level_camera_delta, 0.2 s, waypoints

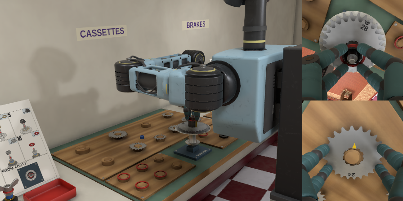R 183 500 1482, 0 100 0, 5 0 -100, 70, tips 19 -42 131, 19 44 131, -19 45 131, -19 -42 131. L 148 382 1145, 0 100 -1, 28 1 96, 13, tips 20 14 130, 19 -15 131, -19 -15 131, -19 15 131. Base. Camera 530, -1 27 96, 100 4 0

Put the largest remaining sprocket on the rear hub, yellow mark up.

R500502500499500500485t500506500i500488500m500488500r500510500 L498500499501500499487t499493497i500514494m500513495r500486494 B500500500
